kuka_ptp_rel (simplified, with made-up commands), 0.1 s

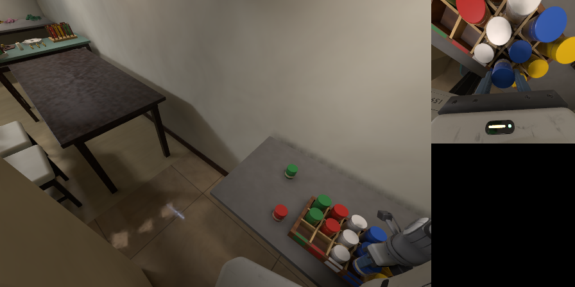R joints 35 18 142 1 19 -63, 322 -185 117, 0 0 -100, 46 -89 0, 47. Torso joints 539. Base. Camera -3 184 773, 64 30 -71, 42 -91 0

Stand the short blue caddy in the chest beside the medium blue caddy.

PTP_REL {A1 0.00, A2 1.56, A3 0.21, A4 0.09, A5 -1.80, A6 -0.09}
GRIP(40.3)
